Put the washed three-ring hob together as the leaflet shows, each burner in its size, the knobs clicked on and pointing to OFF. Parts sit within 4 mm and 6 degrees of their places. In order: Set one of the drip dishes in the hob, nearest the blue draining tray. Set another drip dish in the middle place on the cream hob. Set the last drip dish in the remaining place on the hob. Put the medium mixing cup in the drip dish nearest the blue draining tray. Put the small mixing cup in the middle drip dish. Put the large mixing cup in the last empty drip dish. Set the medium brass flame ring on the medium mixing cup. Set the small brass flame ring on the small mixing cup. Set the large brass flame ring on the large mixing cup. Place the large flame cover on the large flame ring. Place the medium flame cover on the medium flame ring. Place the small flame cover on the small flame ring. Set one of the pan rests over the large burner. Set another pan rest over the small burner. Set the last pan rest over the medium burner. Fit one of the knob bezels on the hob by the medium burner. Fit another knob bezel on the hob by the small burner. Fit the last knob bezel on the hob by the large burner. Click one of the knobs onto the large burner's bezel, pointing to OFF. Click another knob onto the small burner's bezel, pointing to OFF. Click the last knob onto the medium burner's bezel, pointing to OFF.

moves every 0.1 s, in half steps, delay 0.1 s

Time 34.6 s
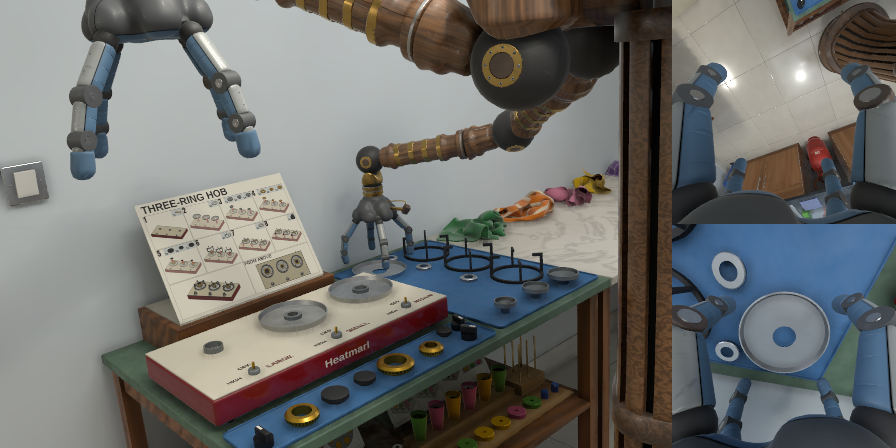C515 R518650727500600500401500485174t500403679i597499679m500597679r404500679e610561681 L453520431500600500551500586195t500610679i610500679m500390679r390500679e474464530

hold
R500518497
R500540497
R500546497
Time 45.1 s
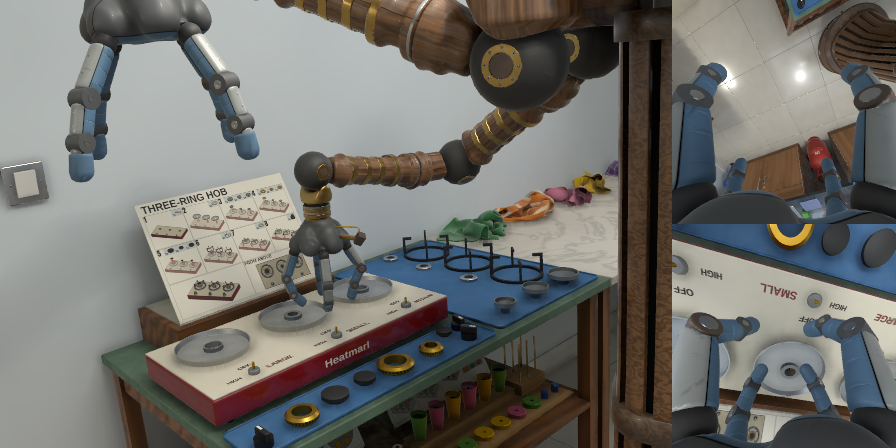C515 R484632603498600500401498485087t500443679i550500679m500549679r450500679e573575658 L453521430500600500551500586195t500610679i610500679m500390679r390500679e474464530

R605500542t500505498i489500497m500489497r511500497e584482556
R606500541t500504500i499500500m500499500r501500500e592494542
R606502541t500506499i496500499m500496499r504500499e598502531
R606502541t500499501i505500502m500505502r495500502
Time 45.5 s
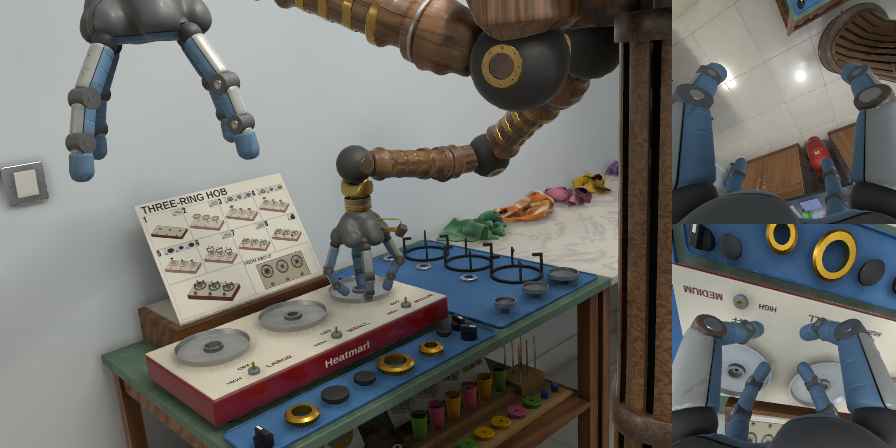C515 R507632611498600500401499485073t500450678i543500677m500542677r457500677e594573669 L453521430500600500551500586195t500610679i610500679m500390679r390500679e474464530

R605504539t500499500i501500500m500502500r499500500
R605506539t500500501i503500501m500504501r496500501
R604506541
R604506541
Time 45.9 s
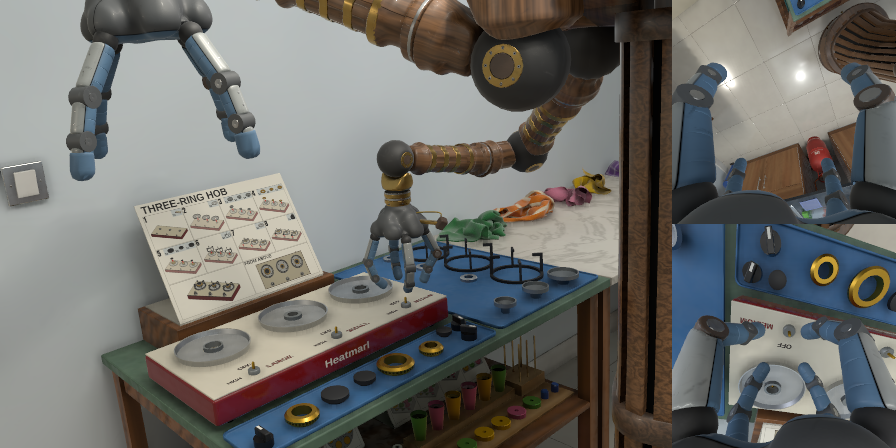C515 R530633620499600500401499485075t500451678i546500678m500546678r454500678e619574674 L453521431500600500551500586195t500610679i610500679m500390679r390500679e474465530

R605508539e615470508
R605508539i501500500
R605506539
R605506539
